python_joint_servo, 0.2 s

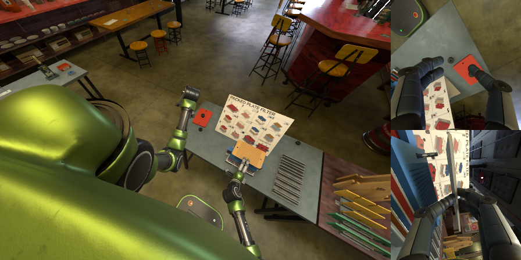R joints -39 -20 98 -52 -42 68, 492 -75 150, 99 0 11, -11 0 99, 0, tips 0 -7 144, 12 7 146, -12 7 146. L joints 14 16 103 -22 -86 -149, 573 386 232, 0 0 -100, 64 77 0, 46, tips 0 32 146, 12 -31 147, -12 -31 147. Torso joints 748. Base. Camera 93 38 920, 47 29 -84, 53 -85 0
right.servo_j([-0.681, -0.353, 1.716, -0.908, -0.732, 1.187])
right.gripper.move(0.000)
right.move_thumb(0.000, -0.007, 0.144)
right.move_index(0.012, 0.007, 0.146)
right.move_middle(-0.012, 0.007, 0.146)
left.servo_j([0.243, 0.287, 1.799, -0.389, -1.496, -2.597])
left.gripper.move(0.046)
left.move_thumb(0.000, 0.032, 0.146)
left.move_index(0.012, -0.031, 0.147)
left.move_middle(-0.012, -0.031, 0.147)
torso.move(0.748)
base.move(0.000, 0.000, 0.000)

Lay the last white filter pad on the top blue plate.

right.servo_j([-0.680, -0.343, 1.674, -0.935, -0.712, 1.223])
right.move_thumb(0.000, 0.019, 0.128)
right.move_index(0.012, -0.017, 0.132)
right.move_middle(-0.012, -0.017, 0.132)
left.servo_j([0.243, 0.287, 1.800, -0.389, -1.496, -2.597])
